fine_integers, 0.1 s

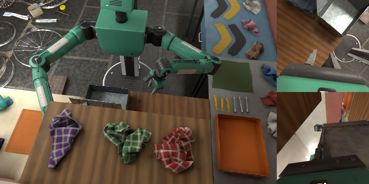R 649 -102 311, -43 89 17, 4 21 -98, 9. L 476 244 264, 13 -24 -96, -88 -47 0, 44. Base. Camera 1037 246 1277, -46 -7 -88, -13 99 -1
64925,-10179,31141,-13467,-4017,2707,851,47623,24392,26380,25552,-15371,3482,4356,0,0,0

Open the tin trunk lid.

65578,-10175,30745,-13503,-3848,2729,11,47663,24394,26372,25555,-15373,3475,4356,2,5,0
